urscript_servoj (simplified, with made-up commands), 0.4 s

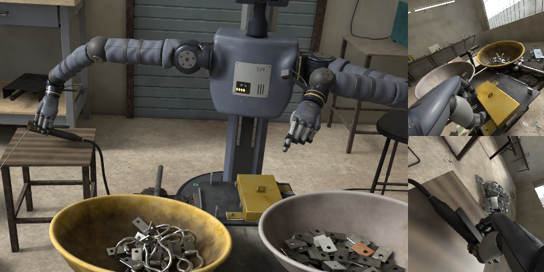R joints 4 91 -131 47 81 73 20, 17 -805 486, -3 -32 -95, 96 26 -12, 22, tips 17 29 123, 20 67 126, 4 65 125, -12 60 121, -28 64 109. L joints 88 58 -77 134 51 -68 83, 492 118 761, 22 -33 -92, -97 6 -25, 24, tips 15 -19 124, 15 -74 125, 7 -44 74, -10 -40 66, -22 -39 59. Torso joints 364. Base. Camera 1660 25 1296, -90 -10 -42, -14 99 6
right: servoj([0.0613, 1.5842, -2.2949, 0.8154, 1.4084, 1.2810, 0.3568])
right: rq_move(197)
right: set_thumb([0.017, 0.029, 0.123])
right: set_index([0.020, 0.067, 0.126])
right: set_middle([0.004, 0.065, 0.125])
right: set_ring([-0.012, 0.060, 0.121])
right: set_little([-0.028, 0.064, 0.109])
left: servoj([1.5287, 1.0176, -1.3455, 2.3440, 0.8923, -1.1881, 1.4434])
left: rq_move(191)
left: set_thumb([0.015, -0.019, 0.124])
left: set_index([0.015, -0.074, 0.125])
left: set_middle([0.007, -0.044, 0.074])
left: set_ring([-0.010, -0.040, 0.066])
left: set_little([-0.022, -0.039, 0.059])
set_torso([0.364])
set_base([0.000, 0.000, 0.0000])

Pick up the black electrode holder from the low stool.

right: servoj([0.0503, 1.5650, -2.3022, 0.7946, 1.4210, 1.2908, 0.3699])
right: rq_move(236)
right: set_thumb([0.017, 0.059, 0.111])
right: set_index([0.021, 0.045, 0.118])
right: set_middle([0.004, 0.057, 0.122])
right: set_ring([-0.012, 0.058, 0.120])
left: servoj([1.5041, 1.0217, -1.3486, 2.3471, 0.8659, -1.1773, 1.4470])
left: rq_move(190)
left: set_thumb([0.015, -0.019, 0.125])
left: set_index([0.015, -0.073, 0.125])
left: set_middle([0.007, -0.043, 0.073])
left: set_little([-0.021, -0.039, 0.059])
set_torso([0.402])
set_base([0.000, 0.000, 0.0001])
